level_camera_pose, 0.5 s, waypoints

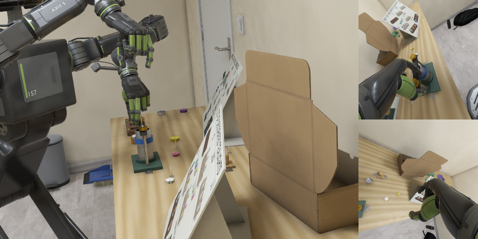R -134 173 1285, -6 99 -8, 92 3 -39, 39, tips 15 10 125, 15 83 125, 6 44 74, -10 41 66, -22 39 59. L -188 384 1533, -3 100 0, -38 -1 92, 39, tips 15 -21 124, 24 -72 126, 14 -77 126, -10 -40 66, -21 -39 60. Base. Camera 525, -3 25 97, 99 10 0
R467543571494599492592503461039t500500500i500500500m500500500r500500500l500500500 L453596633497600500462499592039t500500500i500500500m500500500r500500500l500500500 B500500500

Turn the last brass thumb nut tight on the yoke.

R468544572493599492592503461039l500500499 L458596634499600499401499511035i499498500m492507499 B501501502
